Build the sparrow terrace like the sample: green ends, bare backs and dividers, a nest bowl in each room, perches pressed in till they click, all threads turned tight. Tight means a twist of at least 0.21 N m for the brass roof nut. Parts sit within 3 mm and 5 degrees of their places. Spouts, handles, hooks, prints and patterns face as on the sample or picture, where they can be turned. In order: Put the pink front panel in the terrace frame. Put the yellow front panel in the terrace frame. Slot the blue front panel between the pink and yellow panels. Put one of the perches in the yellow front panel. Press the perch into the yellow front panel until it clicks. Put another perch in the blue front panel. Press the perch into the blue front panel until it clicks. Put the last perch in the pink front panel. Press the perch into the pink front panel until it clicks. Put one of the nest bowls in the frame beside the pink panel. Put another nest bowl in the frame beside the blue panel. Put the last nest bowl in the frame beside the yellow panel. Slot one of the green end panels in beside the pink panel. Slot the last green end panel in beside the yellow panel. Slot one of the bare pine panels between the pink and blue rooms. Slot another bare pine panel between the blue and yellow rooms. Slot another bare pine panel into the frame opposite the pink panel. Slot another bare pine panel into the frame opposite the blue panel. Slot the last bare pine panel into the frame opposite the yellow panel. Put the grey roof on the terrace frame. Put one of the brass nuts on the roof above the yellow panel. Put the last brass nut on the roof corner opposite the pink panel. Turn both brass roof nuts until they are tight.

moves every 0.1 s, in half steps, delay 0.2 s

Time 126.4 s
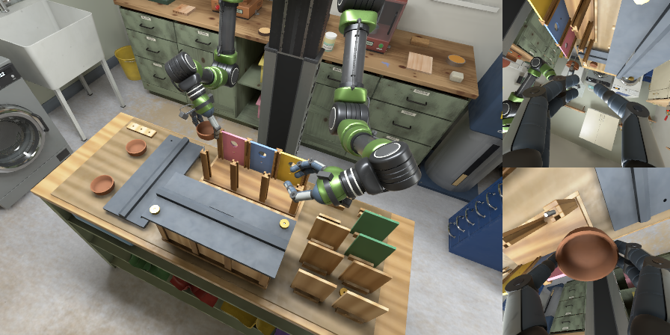C551 R470673432509600503427505568073t500456645i512546646m488546646e479664512 L532634353443558558445525420021t500520646i512482646m488481646e580635412

R559590459505482503500
R531612479
R509620496
R501616504498500500500
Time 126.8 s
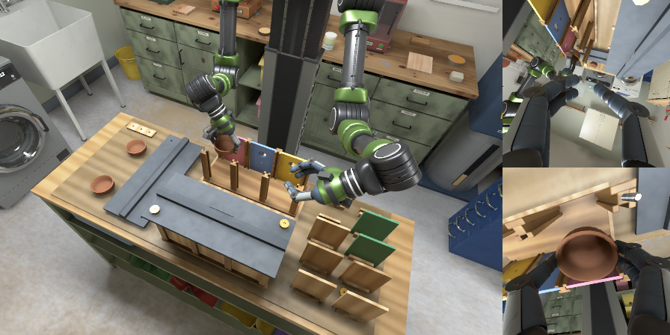C551 R485684423505600508418500557073t500456645i512546646m488546646e481664506 L533634352443558558445525420021t500520646i512482646m488481646e580635412

R497598505
R499580506
R499564504
R501552506
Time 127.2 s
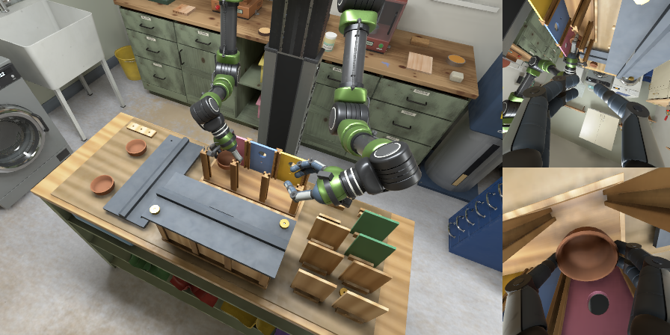C551 R485703423505600508417500556073t500456645i512546646m488546646e482665512 L532634353443558558445525420021t500520646i512482646m488481646e580635412

R501534506
R501516504
hold
hold
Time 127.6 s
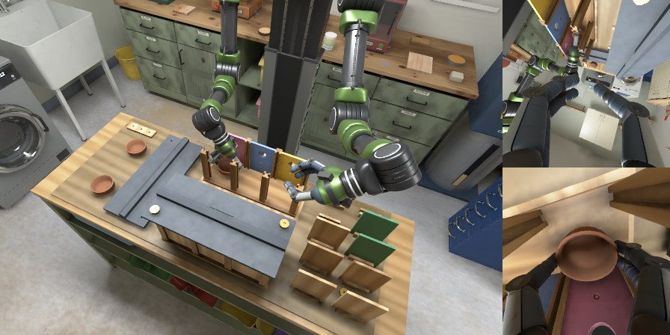C551 R486712424505600507417500556073t500456645i512546646m488546646e483665515 L533634352443558558445525420021t500520646i512482646m488481646e580635412

hold
hold
hold
R496498503
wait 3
R500504502502500502500
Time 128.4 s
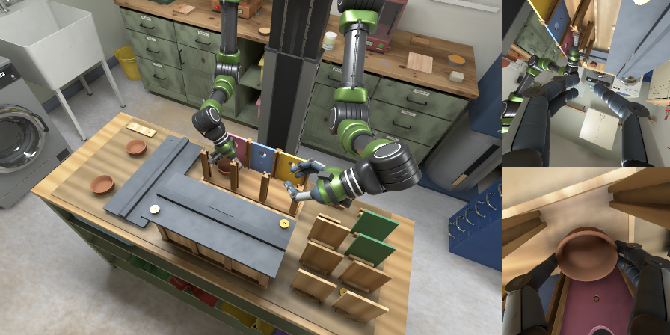C551 R485712424505600507417500556073t500456645i512546646m488546646e483665515 L533634353443558558445525420021t500520646i512482646m488481646e580635412

R500510500
R500514500
R498516500500500502500
hold
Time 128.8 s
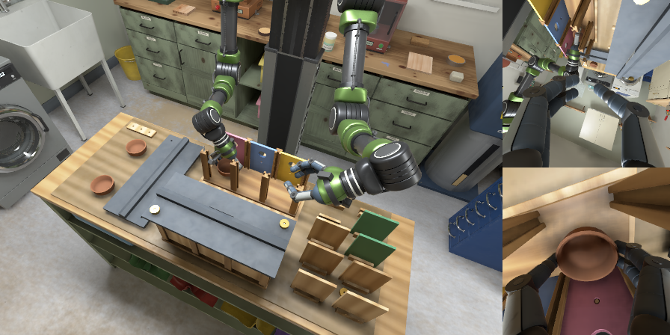C551 R485713423504600508417499556073t500456645i512546646m488546646e483665514 L533634353443558558445525420021t500520646i512482646m488481646e580635412

hold
R500500502
hold
hold
R500496502
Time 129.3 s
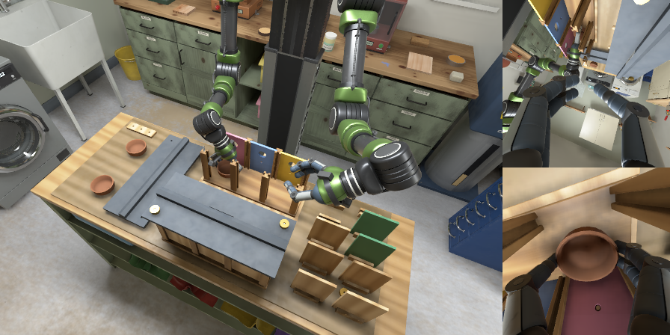C551 R485715423503600508417498556073t500456645i512546646m488546646e483665514 L532634353443558558445525420021t500520646i512482646m488481646e580635412

R500494502
R500496502
R502502502
hold
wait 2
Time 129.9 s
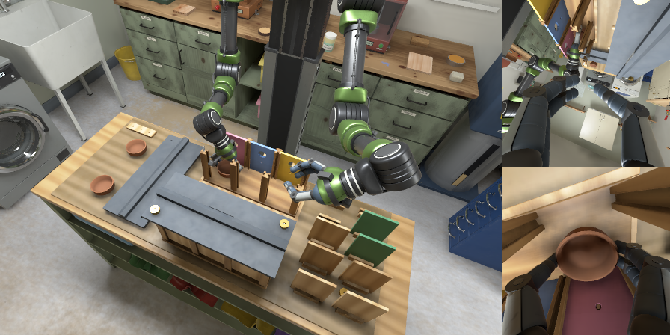C551 R485715423503600508417498556073t500456645i512546646m488546646e483665514 L532634352443558558445525420021t500520646i512482646m488481646e580635412

Rt500507500i500495500m500492500
Rt500501500i500500501m500500501
Rt500498500i500502500m500502500
Rt500497500i500503500m500503500
Rt500496500i500504500m500503500
Rt500492500i500506500m500506500
Ri500504500m500504500
Ri500502500m500502500
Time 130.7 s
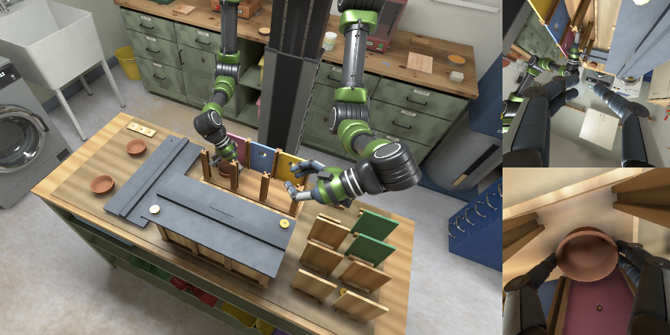C551 R486715423503600508417498556079t500453645i512549647m488549647e483665514 L533634353443558558445525420021t500520646i512482646m488481646e580635412

Rt500499500
hold
R498486502
R498464502
R498434500
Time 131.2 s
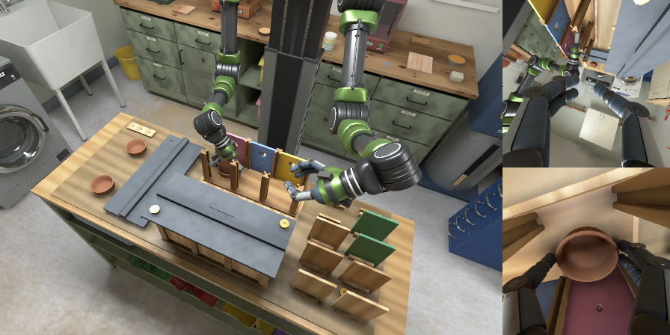C551 R486715423503600508417498556089t500447645i512552647m488553647e483665514 L533634353443558558445525420021t500520646i512482646m488481646e580635412

R498408498
R497388496
R497376496
R481386506
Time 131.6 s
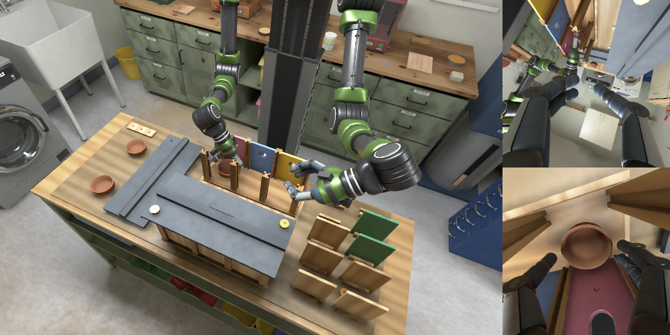C551 R485706423503600508417498556089t500447645i512552647m488553647e482665513 L532634353443558558445525420021t500520646i512482646m488481646e580635412

R452416524502502502500
R421456541500506502500
R399494553500508500500
R387520558498510500500t500492500i500507500m500507500
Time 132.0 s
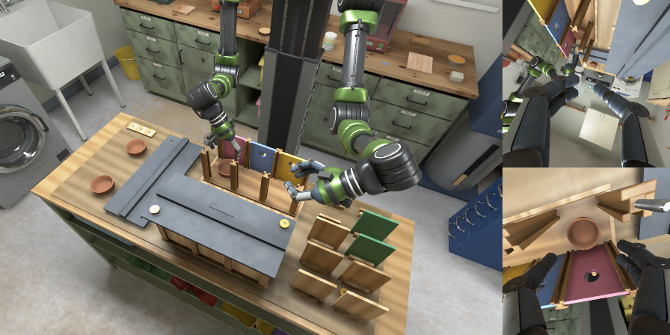C551 R482686423503600508418498557089t500447645i512552647m488553647e481664508 L533634352443558558445525421021t500520646i512482646m488481646e580635412

R383532557498512500500
R382536553496512501500
R383536548496514501500
R383536544496514501500
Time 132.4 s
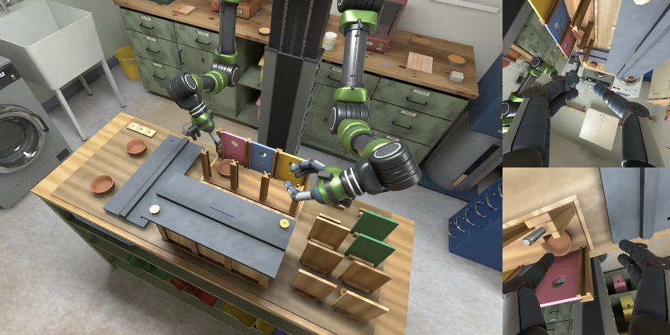C551 R463687432504600507421499561098t500442645i512557647m488557647e479665513 L532634353443558558445525420021t500520646i512482646m488481646e580635412

R382536543496514501500
R379538539496514501500
R379538535498514500500
R376536532500512500500
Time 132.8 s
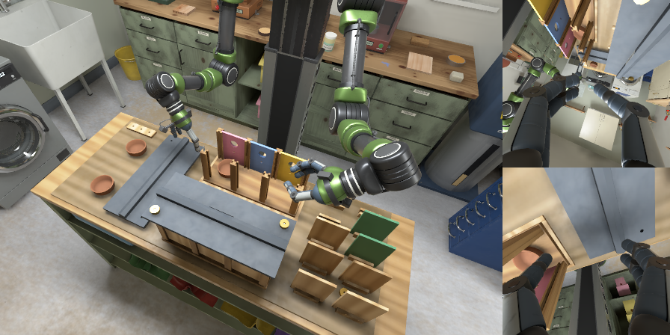C551 R443694440505600504427501568103t500439645i512559647m488559647e477665516 L532634353443558558445525420021t500520646i512482646m488481646e580635412

R375534530502512500500
R375534528502512500500
R375532528502512502500
R377530527502512502500
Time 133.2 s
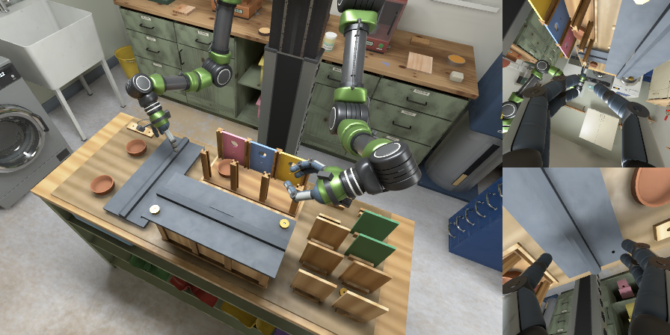C551 R421701445506600503432502574103t500439645i512559647m488559647e469663512 L532634353443558558445525420021t500520646i512482646m488481646e580635412

R377528527504512501500
R391524526504512499500
R413518522
R444512516502506502500
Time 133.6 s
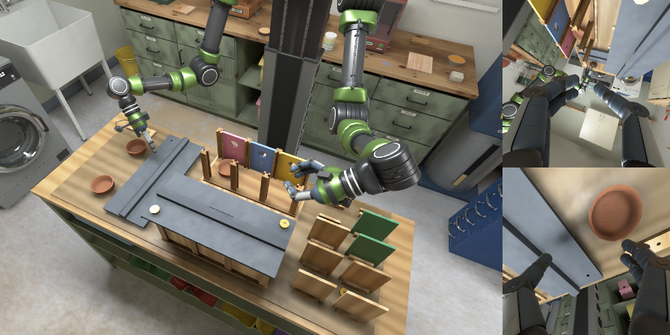C551 R399707450507600504438501578103t500439645i512559647m488559647e456659508 L532634353443558558445525420021t500520646i512482646m488481646e580635412

R471506508
R491502504500502502500
R498498502
hold
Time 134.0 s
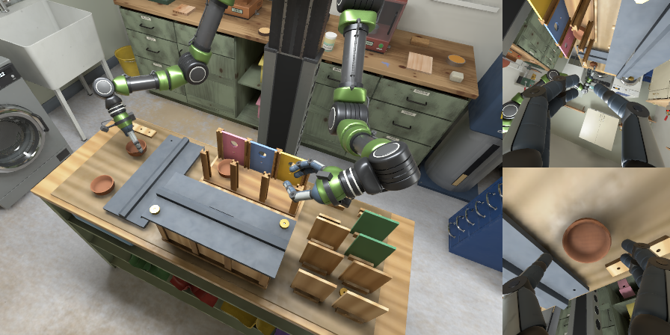C551 R386710452508600505441500581103t500439645i512559647m488559647e448656506 L532634353443558558445525420021t500520646i512482646m488481646e580635412

hold
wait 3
R504498501
hold
hold
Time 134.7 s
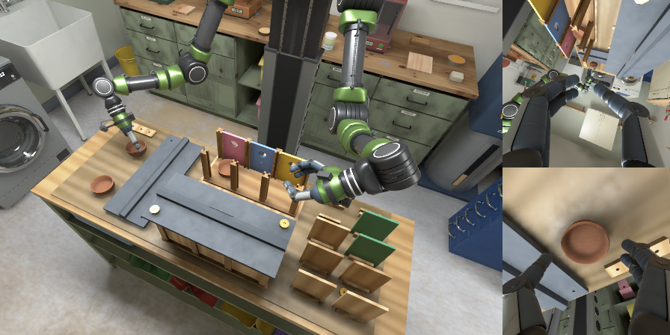C551 R386710452507600505442500581103t500439645i512559647m488559647e448656506 L532634353443558558445525420021t500520646i512482646m488481646e580635412

hold
R500514502
R500530500t500505500i500496500m500497500
R500540500t500506500m500496500
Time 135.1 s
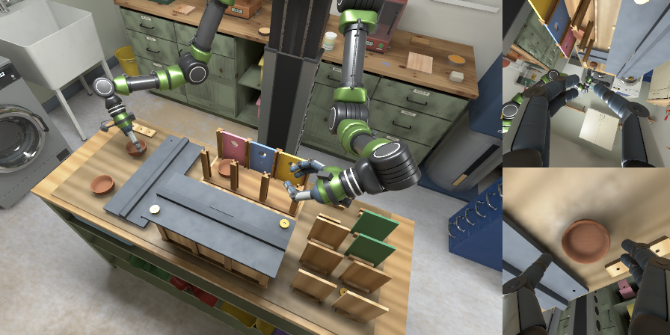C551 R386710452507600505442500581103t500439645i512559647m488559647e448656506 L532634353443558558445525420021t500520646i512482646m488481646e580635412

R500538500i500496500m500496500
R500534502i500499500m500499500
R502528502t500507500i500495500m500495500
R502516502t500500501i500499500m500498500
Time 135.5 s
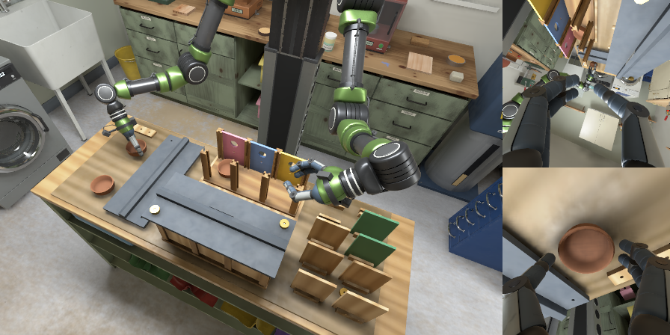C551 R386716452507600505442500581094t500445645i512555647m488556647e447656505 L532634353443558558445525420021t500520646i512482646m488481646e580635412

Rt500499500
hold
Rt500504500i500496500m500496500
Rt500512500i500489500m500489500
Ri500488500m500489500
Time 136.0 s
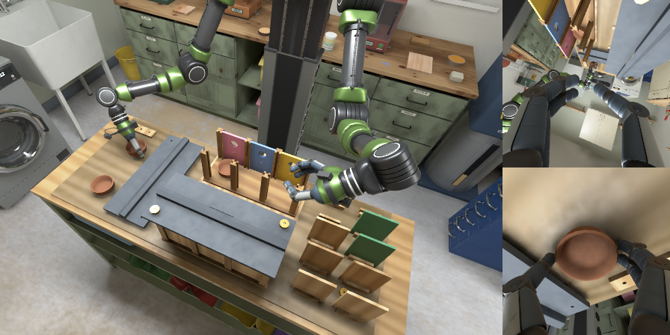C551 R386719452507600505442500581091t500445646i512554647m488554647e447655505 L532634353443558558445525420021t500520646i512482646m488481646e580635412

Rt500503500i500498500m500498500
Rt500506500i500496500m500496500
Rt500511499i500493500m500492500
R500496502t500513499i500490500m500490500
R502478502t500514498i500488499m500488499
R506456501i500487499m500487499
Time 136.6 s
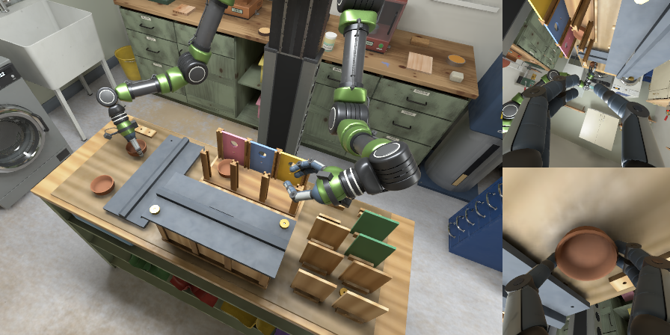C551 R386719452507600505442500581074t500455646i512546647m488546647e447656505 L532634353443558558445525420021t500520646i512482646m488481646e580635412

R524438497
R547430492i500488499
R577432486502500498500
R598436480
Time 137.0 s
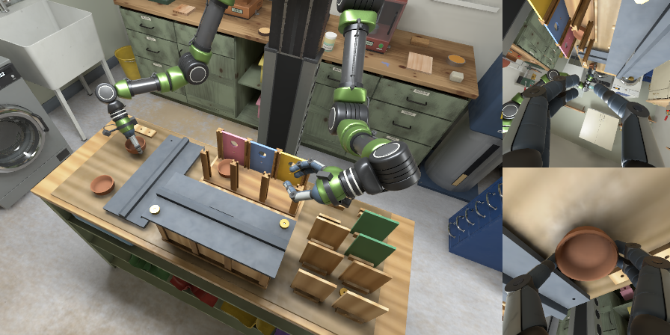C551 R387714452507600505442500581072t500456645i512545647m488545647e449656506 L532634353443558558445525420021t500520646i512482646m488481646e580635412

R612438479
R616438480500498498500
R617440482497498496500
R615440483497496496500
